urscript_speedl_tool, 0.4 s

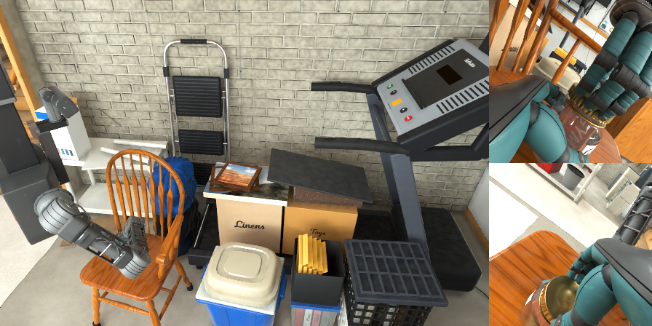R -664 1361 1171, 0 100 0, -99 0 12, 59, tips 15 4 125, 20 79 125, 3 78 125, -13 71 121. L -661 1425 1170, 39 31 -87, -92 15 -36, 71, tips 15 -6 124, 21 -93 125, 4 -91 125, -13 -90 121. Base. Camera 1931, -1 57 82, 100 2 0

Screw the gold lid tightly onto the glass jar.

speedl(in_tool([-0.009, -0.005, 0.001, 0.01, -0.02, 1.84]), a=5) # right
rq_move(136) # right
set_thumb([-0.003, -0.001, 0.000]) # right
set_index([0.000, 0.000, 0.000]) # right
set_middle([0.000, 0.000, 0.000]) # right
set_ring([0.000, -0.003, 0.000]) # right
speedl(in_tool([0.000, 0.000, 0.000, 0.00, 0.00, 0.00]), a=5) # left
rq_move(106) # left
set_thumb([0.000, 0.000, 0.000]) # left
set_index([0.000, 0.000, 0.000]) # left
set_middle([0.000, 0.000, 0.000]) # left
set_ring([0.000, 0.000, 0.000]) # left
set_base([0.000, 0.000, 0.000])
